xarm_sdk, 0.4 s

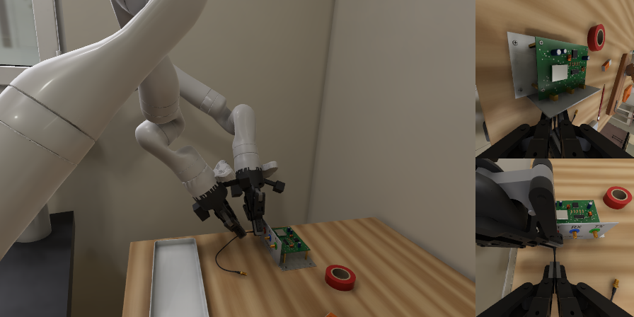R 549 -74 52, 57 -13 -81, -21 -98 0, 1. L 604 -76 52, -11 -62 -77, -15 -76 63, 7. Camera 237 -654 425, 44 85 -28, 89 -45 5
right.set_servo_cartesian([548.8, -74.0, 52.0, 179.9, -36.0, -12.3])
right.set_gripper_position(10)
left.set_servo_cartesian([603.9, -75.6, 51.6, 140.8, -0.2, -10.7])
left.set_gripper_position(68)

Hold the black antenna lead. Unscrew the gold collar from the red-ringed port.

right.set_servo_cartesian([549.0, -73.9, 51.9, 179.8, -35.9, -12.3])
right.set_gripper_position(5)
left.set_servo_cartesian([604.4, -73.3, 49.2, 127.3, 0.2, -10.6])
left.set_gripper_position(218)
